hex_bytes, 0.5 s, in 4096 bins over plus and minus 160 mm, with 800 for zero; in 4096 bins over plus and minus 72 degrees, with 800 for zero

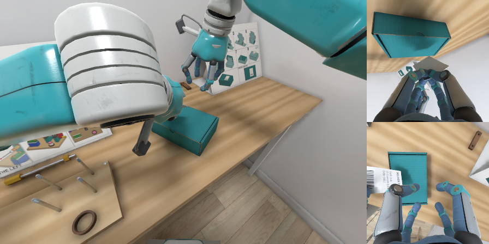R 49 171 359, -15 97 20, 97 11 23, 47, tips 0 -31 123, 30 0 123, 0 30 123, -30 0 123. L -35 185 262, 8 65 76, -89 39 -25, 1, tips 0 6 123, 6 0 123, 0 -8 121, -7 0 122. Base. Head 1 43. Camera 1169, 0 69 73, 100 0 0

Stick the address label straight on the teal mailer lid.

795887A9A79976A8019F9800800800800800800800800800800800800A0C639A158526C5860FFF80080080080D80080B7FA7ED80E7F380680D800800800800800
